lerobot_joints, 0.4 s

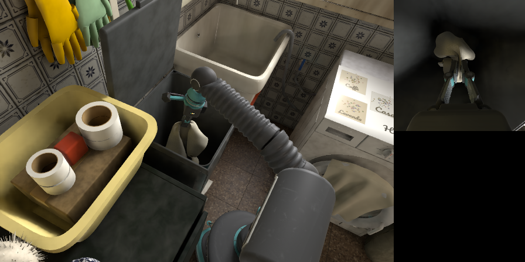R joints -28 0 81 4 87 -46, 457 233 360, 16 16 -97, 96 -27 11, 7. Torso joints 137. Camera -107 417 1066, 57 -24 -79, -29 -95 8
{"j1.pos": -28.5, "j2.pos": -0.4, "j3.pos": 80.9, "j4.pos": 4.0, "j5.pos": 86.9, "j6.pos": -45.9, "grip.pos": 7, "t1.pos": 137.0}

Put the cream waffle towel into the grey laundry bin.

{"j1.pos": -29.9, "j2.pos": -3.0, "j3.pos": 97.4, "j4.pos": 1.5, "j5.pos": 69.9, "j6.pos": -44.9, "grip.pos": 5, "t1.pos": 137.1}
